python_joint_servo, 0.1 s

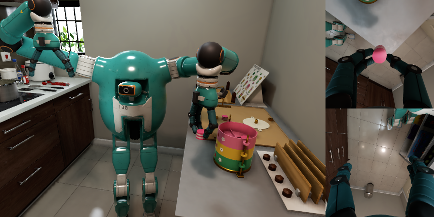R joints 109 95 -56 119 129 -113 -31, 288 -301 357, 0 0 -100, 0 100 0, 126, tips 0 -75 146, 12 74 147, -12 74 147. L joints 100 55 -70 71 -82 100 57, 557 232 227, 1 0 -100, 95 33 0, 25, tips 0 22 145, 12 -21 147, -12 -18 146. Torso joints 481. Base. Camera 1105 38 519, -93 11 -36, 11 99 3
right.servo_j([1.899, 1.660, -0.975, 2.075, 2.243, -1.965, -0.543])
right.gripper.move(0.126)
right.move_thumb(0.000, -0.075, 0.146)
right.move_index(0.012, 0.074, 0.147)
right.move_middle(-0.012, 0.074, 0.147)
left.servo_j([1.742, 0.966, -1.214, 1.231, -1.430, 1.750, 0.994])
left.gripper.move(0.025)
left.move_thumb(0.000, 0.022, 0.145)
left.move_index(0.012, -0.021, 0.147)
left.move_middle(-0.012, -0.018, 0.146)
torso.move(0.481)
base.move(0.000, 0.000, 0.000)

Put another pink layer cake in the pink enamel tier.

right.servo_j([1.900, 1.657, -0.975, 2.075, 2.244, -1.965, -0.539])
left.servo_j([1.742, 0.968, -1.214, 1.233, -1.430, 1.750, 0.993])
left.gripper.move(0.010)
left.move_thumb(0.000, 0.015, 0.143)
left.move_index(0.012, -0.014, 0.145)
left.move_middle(-0.012, -0.013, 0.144)
base.move(0.002, -0.002, 0.070)
